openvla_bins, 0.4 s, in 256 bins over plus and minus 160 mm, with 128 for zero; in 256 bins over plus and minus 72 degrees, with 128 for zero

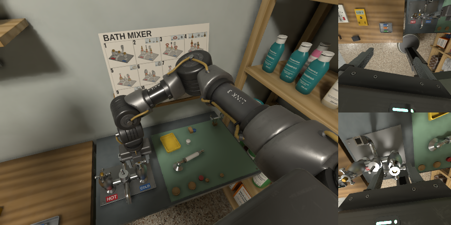R -126 208 657, 0 72 69, 95 -22 23, 61. L -401 95 234, 0 73 69, 100 -5 5, 110. Base. Head -27 43. Camera 761, 0 -73 -69

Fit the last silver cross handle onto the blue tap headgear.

128 133 133 128 128 128 118 128 128 128 128 128 128 255 128 128 128 128 128
